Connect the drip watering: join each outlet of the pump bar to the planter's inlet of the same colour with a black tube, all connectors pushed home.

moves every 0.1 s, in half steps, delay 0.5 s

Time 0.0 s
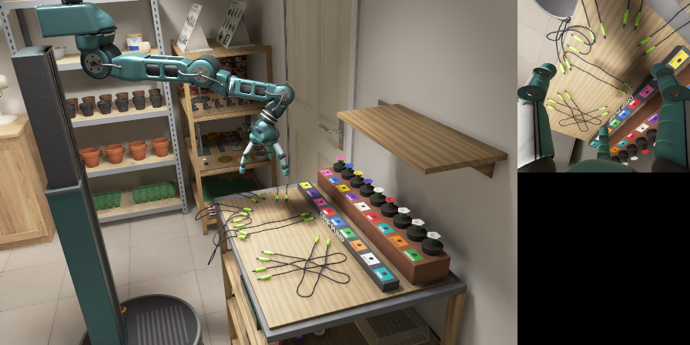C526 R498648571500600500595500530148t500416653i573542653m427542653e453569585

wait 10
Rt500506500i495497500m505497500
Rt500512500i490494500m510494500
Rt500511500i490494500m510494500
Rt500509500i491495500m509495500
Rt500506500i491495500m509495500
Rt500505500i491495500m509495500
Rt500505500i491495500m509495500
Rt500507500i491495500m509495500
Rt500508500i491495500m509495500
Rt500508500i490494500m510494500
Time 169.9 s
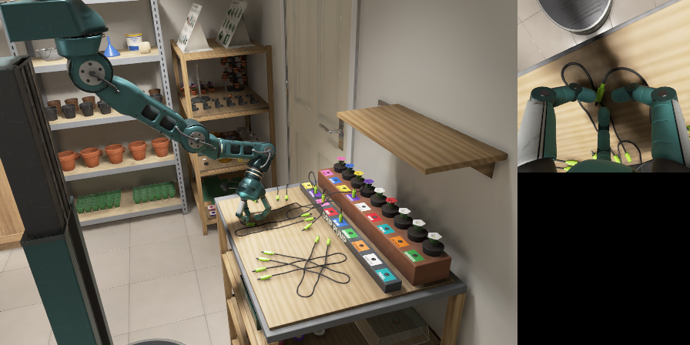C526 R481696563494600498559506581026t500479636i519511637m482511637e442612552

R500506500
hold
Rt500500501
Rm500500499
Rt500501501i497499500m503498500
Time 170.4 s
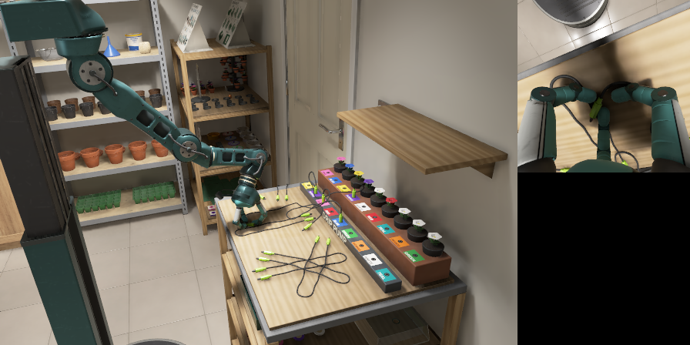C526 R479702564500600500557500582026t500479636i519511637m482511637e435618551

Rt500504501i496497500m504497500
hold
Rt500505500i496497500m504497500
Ri496497500m504497500
Rt500504500i496497500m504497500
Rt500504500i496497500m505497500
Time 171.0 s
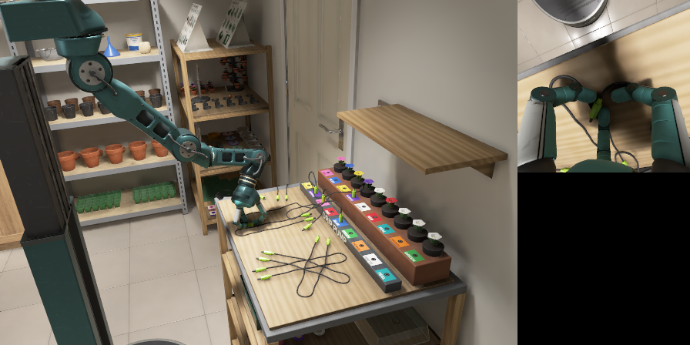C526 R479702564500600500557500582025t500479636i518511636m482510636e435618551

Rt500500499i496497500m505497500
Rt500499500i495497500
Ri495497500m505497500
Ri495497500m505497500
Ri495497500
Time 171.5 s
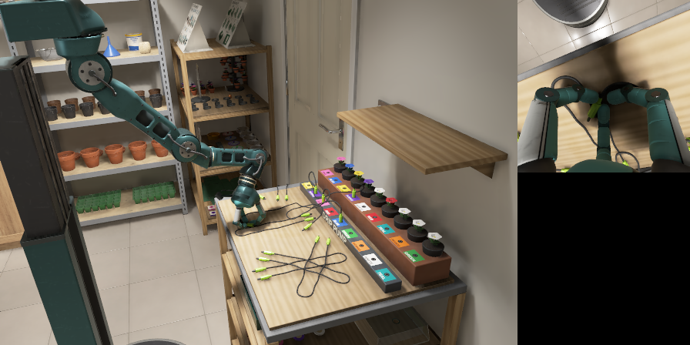C526 R478702564500600500557500582014t500483637i512507637m488507637e435618550

Ri495497499m505497499
Ri495497499m506497499
hold
Rm507496498
Rt500501499
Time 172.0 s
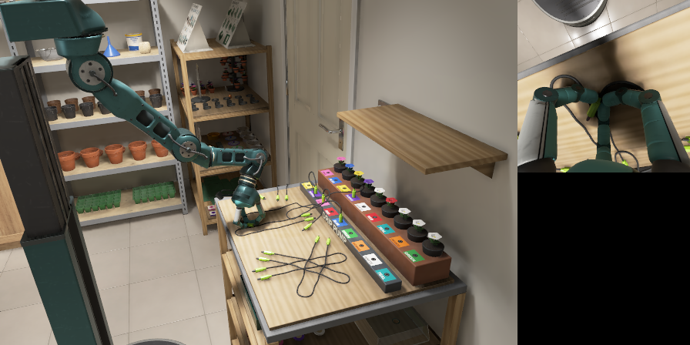C526 R479702564501600500558499582007t500482637i506503637m492505637e435618551

hold
hold
Rt500503499i496498497m504498497
Rt500505497i493496494m507496494
Rt500507496i490494491m511494491
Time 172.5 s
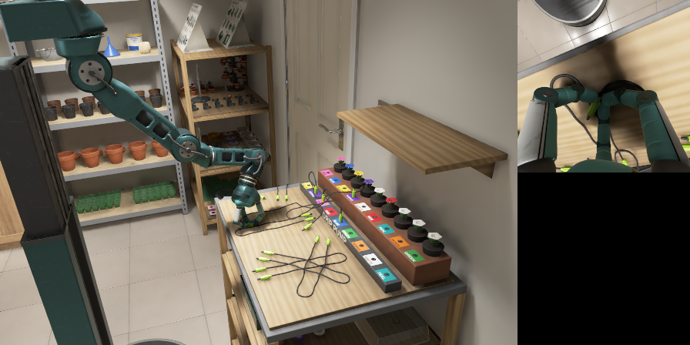C526 R479701564501600501557499582006t500481637i505503639m492505639e435618550

Rt500508495i488493490m512493490
Rt500507496m512493491
Ri490494492m512493492
hold
hold
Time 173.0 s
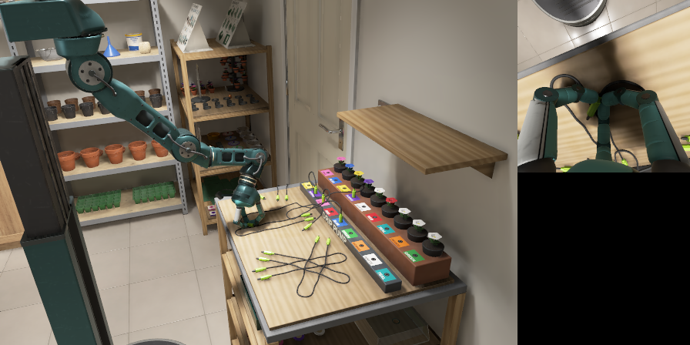C526 R479701564501600501557499582005t500483637i505503638m492505638e435618550

R498502500
R498498500
R498490500499496506500
R500478500496490509500t500505497i491495493m511494493
R504468501495484515500t500504498i492496494m509495494
R504464503494480519500
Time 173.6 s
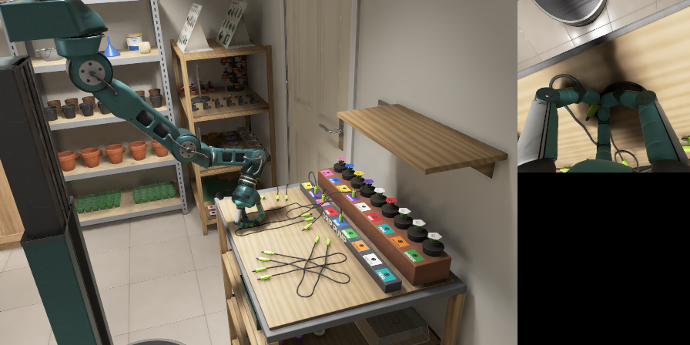C526 R479702564501600501557499582003t500484636i504502637m492505637e435618550

R502468500494482517500
R498476500495486513500
R498488498496492507500
hold
hold
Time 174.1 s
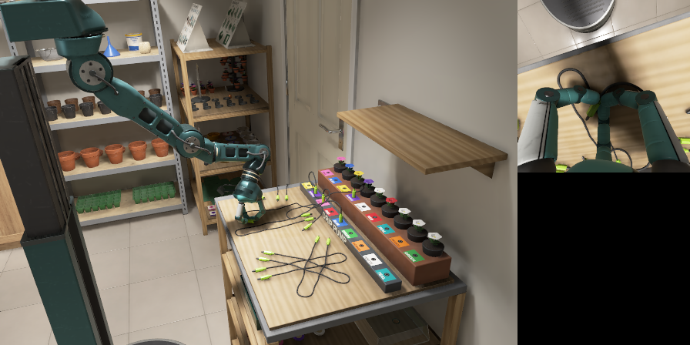C526 R479698564494600498551505586003t500484636i504502637m492505638e438615552

hold
R510492510506504499500
R524484521515510497500
R544472535528516493500
R558462546539522490500
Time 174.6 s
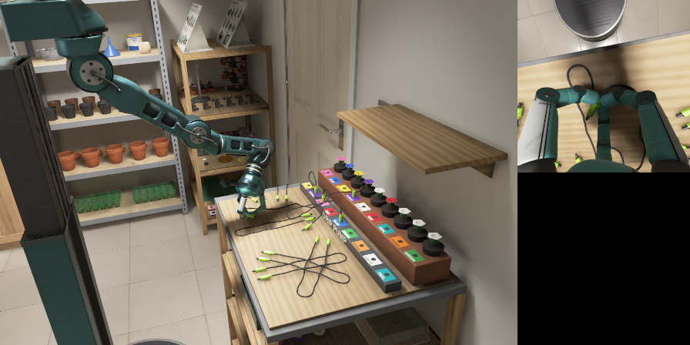C526 R479692564484599494541513590003t500484636i504502637m492505638e443609556

R565458554547526487500
R564462556552528484500t500505497m510494493
R561470553553528482500
R555478550551528482500i491495493m511494493
R552484547551530480500t500506497i490494492m512493492
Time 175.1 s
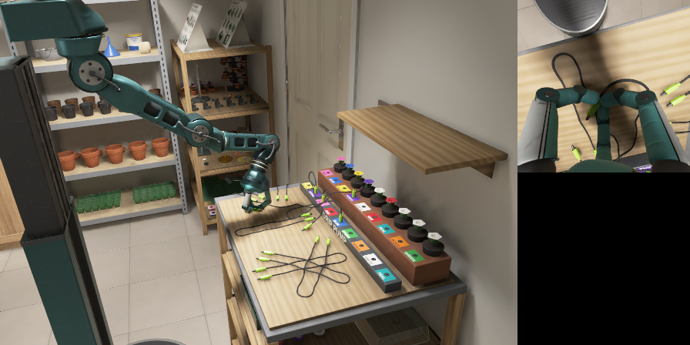C526 R486688570488599510549497587003t500484636i504502637m492505638e445608554

R546490546551530480500t500506496i490494491m512493491
R540496543549532479500
R537500538547534479500t500507496
R530504533545534480500
R525506526538534481500
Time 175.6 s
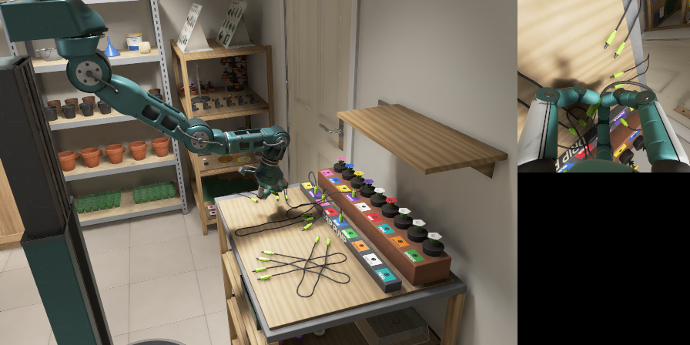C526 R503679586511583554565453560003t500484636i504502638m492505638e447609546

R517506516527528485500t500506496m513493491
R509506508518518491500
R504504503509510496500t500505497i491495492m511493492
Rt500504497i492495493m510494493
hold
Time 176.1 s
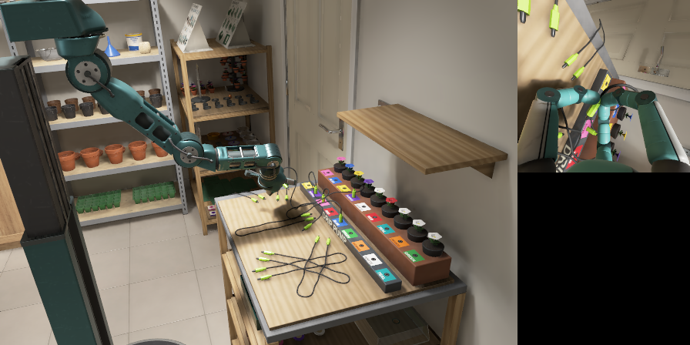C526 R513677597541553575565426517002t500485636i504502638m492505638e439618540

hold
R498500500
R494500499 B502500500
R490500498 B505500500
R489502496 B507500500
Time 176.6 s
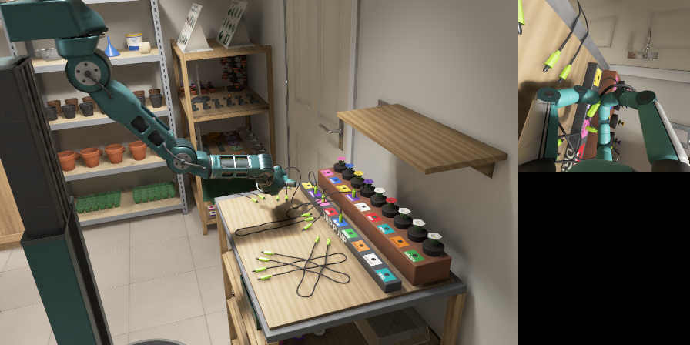C526 R517677599556538574560420495003t500484636i504502638m492505638e434622539

R487504495 B509500500
R483502494 B510500500
R477500493 B512500500
R473500492 B514500500
R473500492 B515500500
R473500492 B515500500
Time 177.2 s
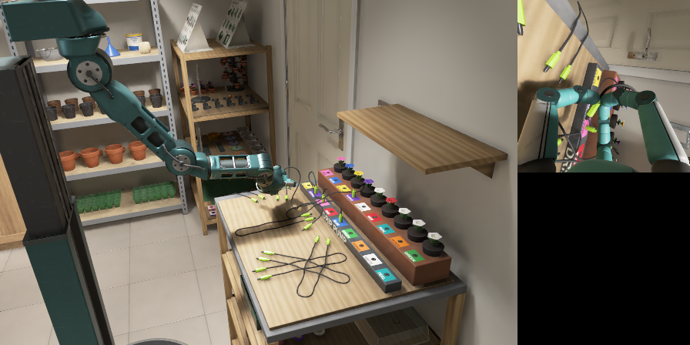C526 R516677599556538574560420496003t500484636i504502638m492505638e434624538

R471500492 B515500500
R471500492 B515500500
R471500492 B515500500
R471500492 B515500500
R475500493 B514500500
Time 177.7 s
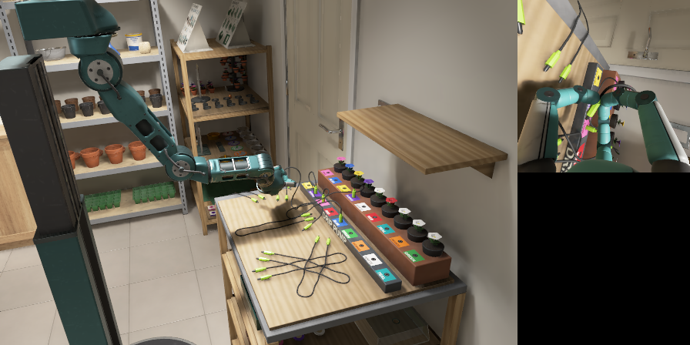C526 R517677599556538574560420496003t500484636i504502638m492505638e433628538

R479502494 B512500500
R481500494 B510500500
R483500494 B509500500
R487498495 B507500500
R492500498 B504500500
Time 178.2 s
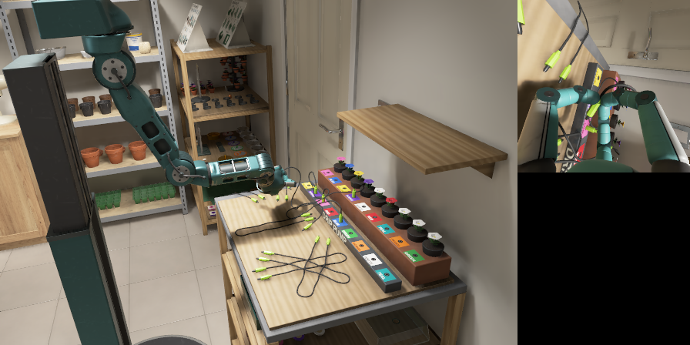C526 R517677599556538574560420496003t500484636i504502638m492505638e432632538

R496500499
hold
R498498500
hold
hold
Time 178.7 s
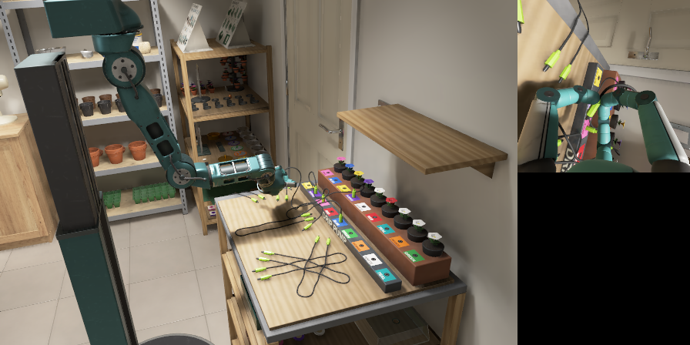C526 R517678599556538574560420496003t500484636i504502638m492505638e432634538

hold
hold
R500498500
Re498512500
Re498522500
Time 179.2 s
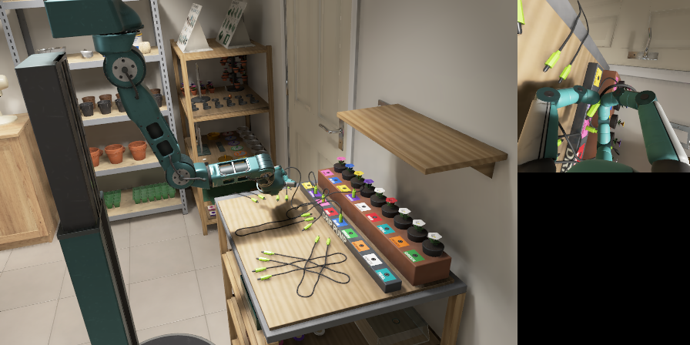C526 R517677599556538574560420495003t500484636i504502638m492505638e432634538

Re498526500
Re498528500
Re500534500
Re500538500
Re502540500
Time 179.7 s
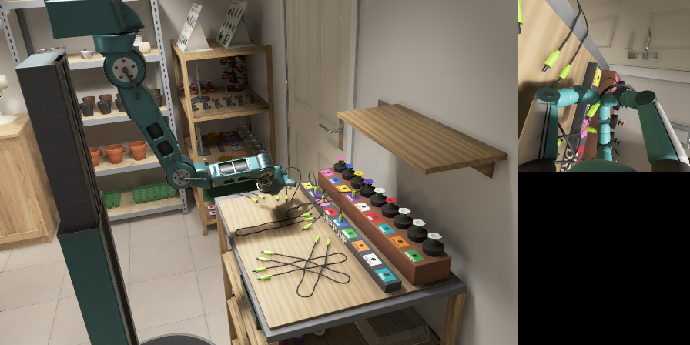C526 R517677599556538574560420495003t500484636i504502638m492505638e432635538

Re504540501
Re504540501
Re506540501
Re506538501
Re508534502
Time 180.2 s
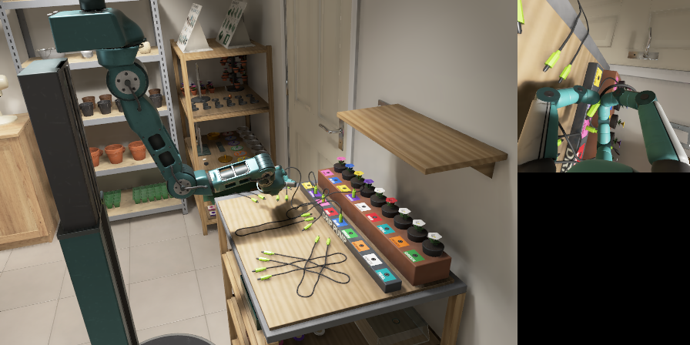C526 R517677599556538574560420496003t500484636i504502638m492505638e432644538

Re506528501
Re506524501
R500502500e504518501
Re502512500
hold
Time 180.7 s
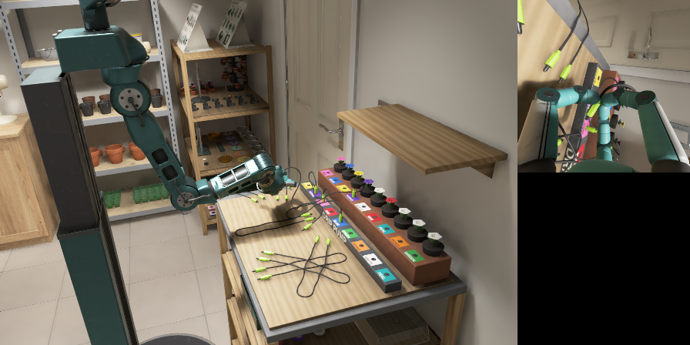C526 R517677599556538574560420496003t500484636i504502638m492505638e433655538

hold
R502498500
R509488508506504499500
R520474520515508497500
R538454536527512497500
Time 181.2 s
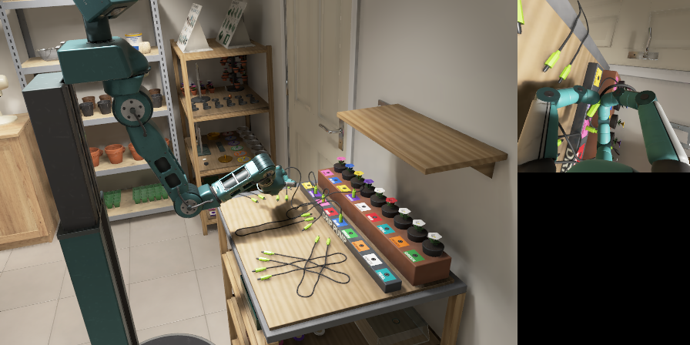C526 R517677599556538574560420496003t500484636i504502638m492505638e434661539

R555438550541518500500
R568444559548524506500t500505497
R576456560551528510500t500506497i491495492m511493492
R579472561554530515500i490494491m512493491
R580490557553534519500t500507496m513493491
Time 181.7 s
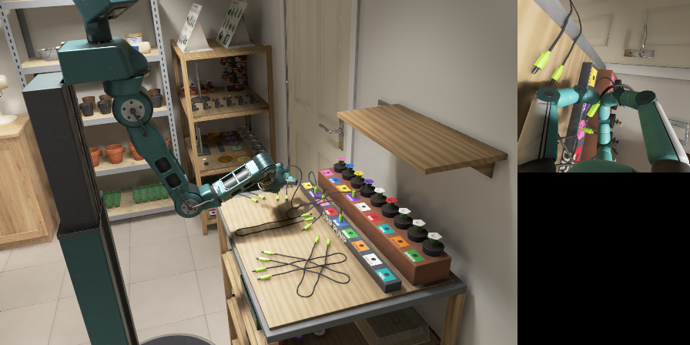C526 R518675600557535574560420492003t500484636i504502638m492505638e435660539

R578510550547538520500
R574526546539542518500
R560538535525540515500i489494491
R542542523514534511500
R524538513507524506500
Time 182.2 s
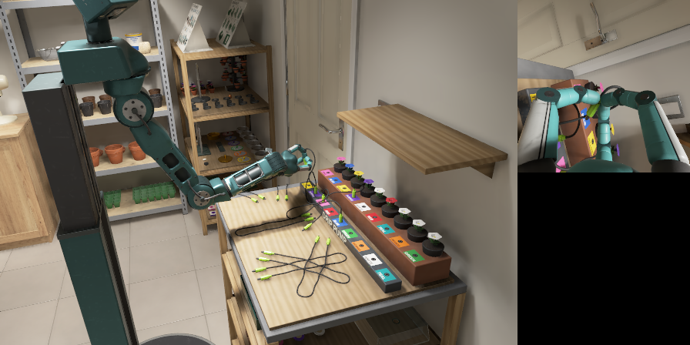C526 R538660616574506567556439444003t500485636i504502638m492505638e444656545

R511532506502512502500
R502528500500504502500t500505497i491495492m512493492
R500524500i492495493m510494493
R500524500500500502500
R500520498501502506500
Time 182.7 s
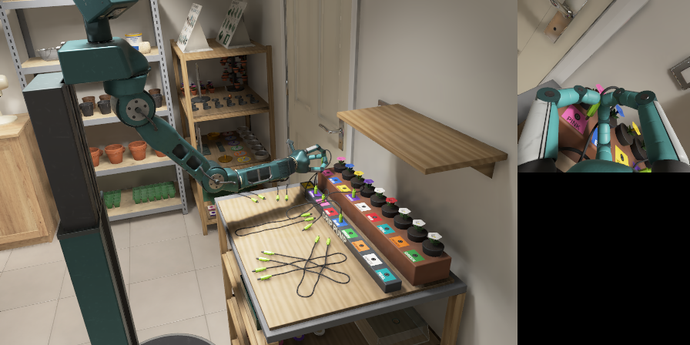C526 R556667626592501539537468413002t500485636i503502638m492505638e453648557

R498516498502502511500i491495493m511494492
R495516497503502517500i490494492m512493492
R495516495503504523500t500506496i490494491m512493491
R493516493505506527500i489494490m513493490
R491516492506508530500t500507496
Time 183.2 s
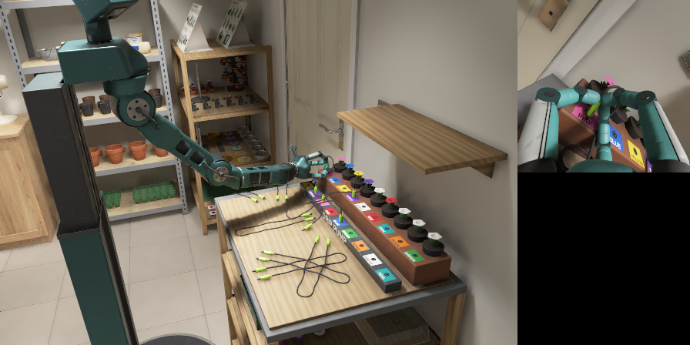C526 R558674627594502534533470410002t500485636i504502638m492505638e456644560

R492516490506508532500t500505497i491495492m511494492
R492516490505508534500t500504498i493496495m509495494
R492516488505508536500
R490514488504508531500
R492510490503506527500i492496494
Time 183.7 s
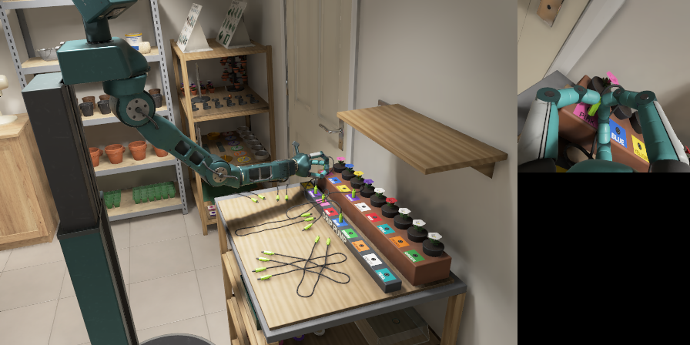C526 R558674626594515531533478408002t500485636i504502638m492504639e455645560

R497500493t500505497i492495493m510494493
R505490497500502502500t500506496i491495492m511494492
R514478501496500489500i490494492m512493491
R520472504496498481500i491495492m511494492
R518480504496498481500
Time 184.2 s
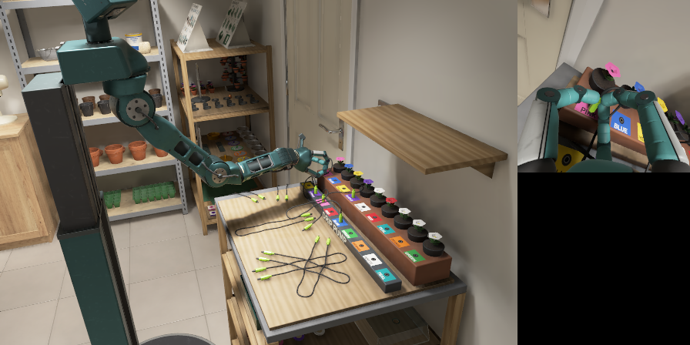C526 R557674624589539525531492405003t500484637i504502638m492504639e455646559

R514488503497500485500
R508492502
R502498500498500498500
hold
hold
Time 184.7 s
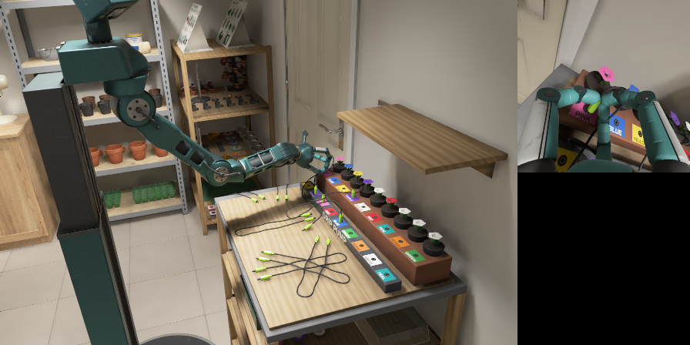C526 R559671624589538524530491405003t500484637i504502638m492504639e456644560

R497508504501498496500
R494516507500498492500
R493524507500498490500
R495526505500498490500
R500522500500500492500
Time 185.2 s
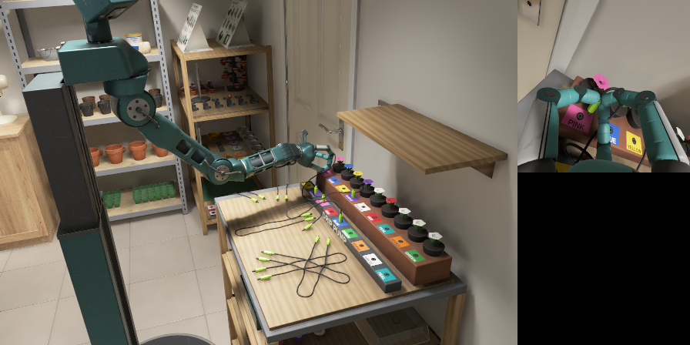C526 R561669624592532524529487405003t500484637i504502638m492504639e457644560

R505516497
R505512497
R501512496
R501512496i490494491m512493491
Rt500507495i489494490m513493490
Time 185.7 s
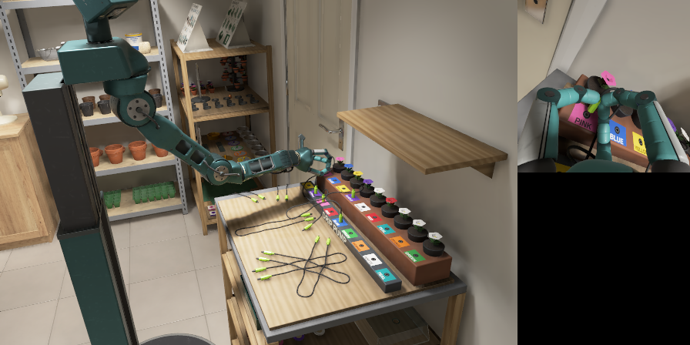C526 R560673626593526525530485406003t500484637i504502638m492504639e456644561

hold
hold
R498510498498498508500
R495508497499498516500
R493508494501500527500i489493490
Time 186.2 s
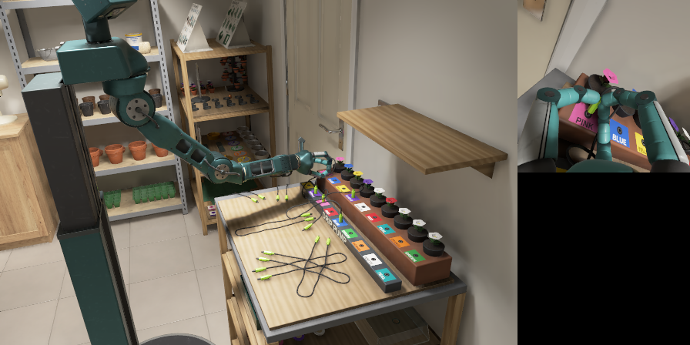C526 R561675625594524525529484406003t500484637i504502638m493504639e457643561

R489508492501502535500
R489510492498504540500
R491512494498504540500
R493516494498504528500t500508495
R495518497499502516500
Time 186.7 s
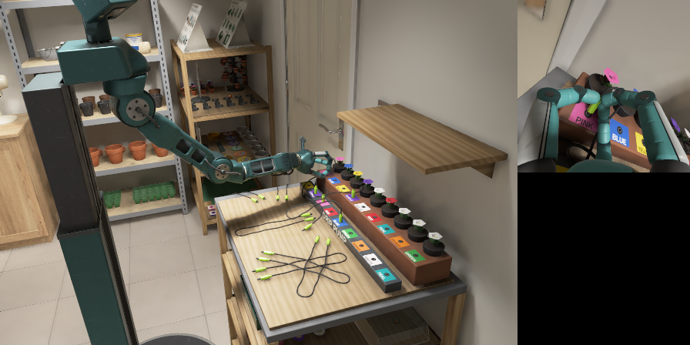C526 R561675625593527525530485406002t500484637i504502638m493504639e457643561

R492520498
hold
hold
hold
R494516499
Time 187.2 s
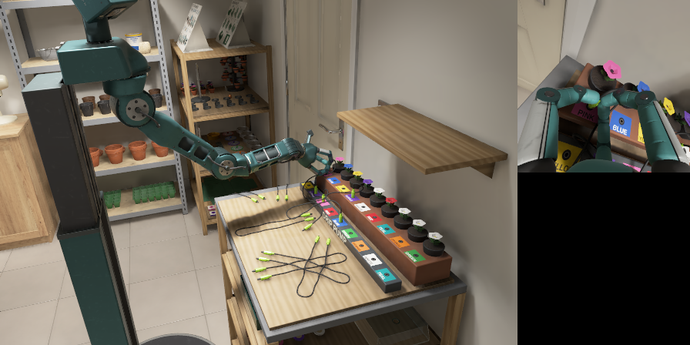C526 R560675624581554523530495405003t500484637i504502638m493504639e461640562

hold
hold
hold
hold
hold
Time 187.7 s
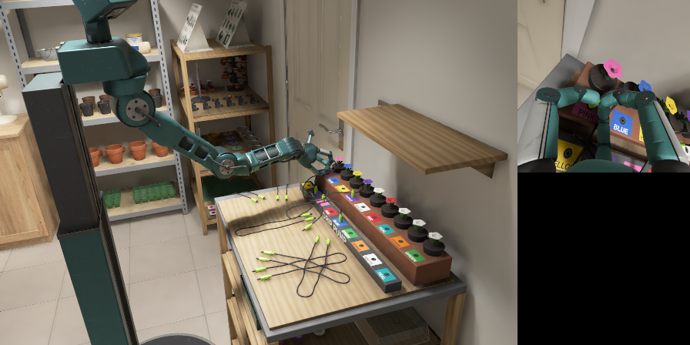C526 R559676624580555523530496405003t500484637i504502638m493504639e461639562

R492522498t500512492i483490484m519489484
R490530498t500518486i477487474m525485474
R488538498t500519485i475486471m527485471
R487548495
R487554495
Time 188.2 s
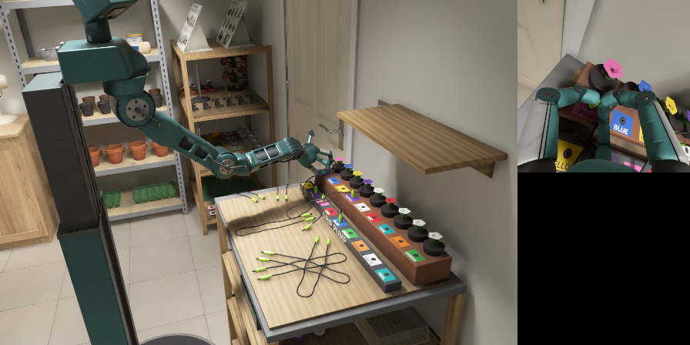C526 R559676624580555523530496405003t500484637i504502638m493504639e461639562

R485558495t500519485
R488552498
hold
hold
R492542498
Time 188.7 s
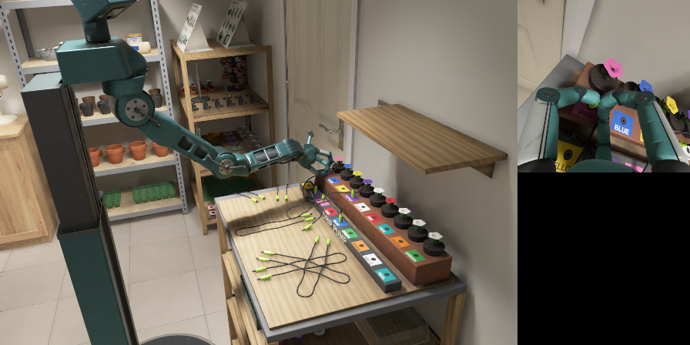C526 R559676624581554523530496405002t500484637i503502638m493504638e461639562

R494532499
R498518500
R502504500
R504494501
R504486501
